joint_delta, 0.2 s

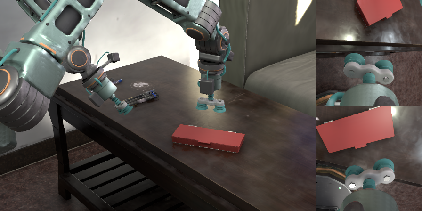R joints 131 -6 -28 92 -32 -38 -14, 584 -336 131, 1 0 -100, 34 -94 1, 40. L joints 112 1 66 111 37 21 -4, 465 -142 112, 38 -54 -75, -43 -82 37, 40. Torso joints 294. Camera -434 -1058 726, 68 60 -43, 66 -75 -2

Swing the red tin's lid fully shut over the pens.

done
